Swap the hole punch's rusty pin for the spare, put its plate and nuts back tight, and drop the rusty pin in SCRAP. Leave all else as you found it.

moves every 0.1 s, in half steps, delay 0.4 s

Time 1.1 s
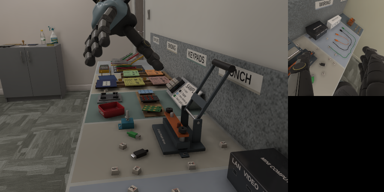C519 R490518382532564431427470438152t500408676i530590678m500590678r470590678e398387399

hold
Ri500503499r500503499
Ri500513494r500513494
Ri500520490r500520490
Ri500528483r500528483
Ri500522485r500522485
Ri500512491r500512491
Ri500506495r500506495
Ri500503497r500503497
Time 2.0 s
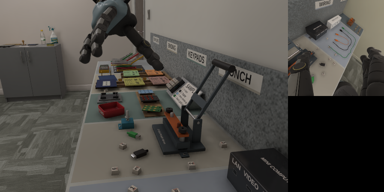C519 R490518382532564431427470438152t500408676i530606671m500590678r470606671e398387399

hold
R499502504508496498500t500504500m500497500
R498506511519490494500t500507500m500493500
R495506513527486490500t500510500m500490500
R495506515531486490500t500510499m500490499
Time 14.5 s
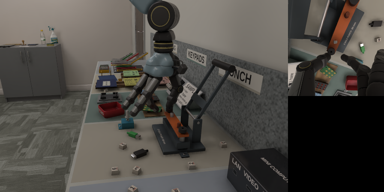C519 R516565423500600500412500452029t500473676i530623659m500525678r470623659e429423447

R512500471m500497500
R513498475
R493500475m500495499
R468500476m500494499
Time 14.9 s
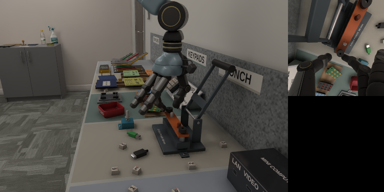C519 R521565424500600500412500452030t500474675i530623659m500528678r470623659e432427447

R466498493m500498499
R480498514
R487502525m500501500
R480500522t500504499
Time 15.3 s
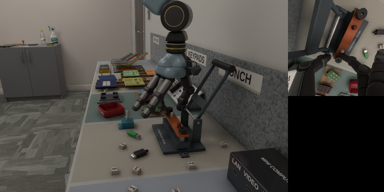C519 R522565418500600500412500452031t500473676i530623659m500526678r470623659e433427444

R474500513t500505499
R478500511
R517500523t500507498m500501500
R555500532
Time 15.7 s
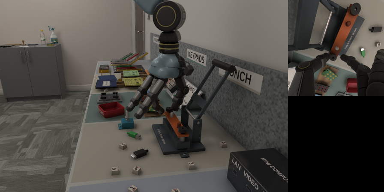C519 R518565420500600500412500452032t500469677i530623659m500524678r470623659e430424445

R549502519t500503499
R514502491t500499500
R498498472t500498501
R503500467m500497500
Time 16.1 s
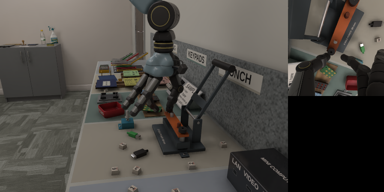C519 R516565423500600500412500452030t500472676i530623659m500525678r470623659e429423447

R513500473
R514498477
R493500475m500494499
R468500474
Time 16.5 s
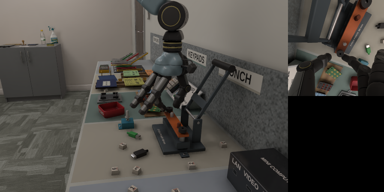C519 R521565424500600500412500452031t500474675i530623659m500528678r470623659e432427448

R466498493m500497499
R480498514m500501500
R485502526
R480500522
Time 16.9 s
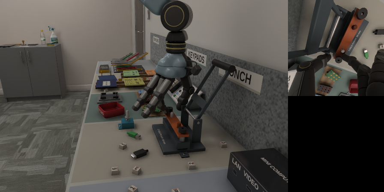C519 R522565419500600500412500452031t500472676i530623659m500527678r470623659e433427445

R472500514t500504499e488484500
R478500511t500506498e489486498
R519500521e507512507
R556502533t500507498e523540514
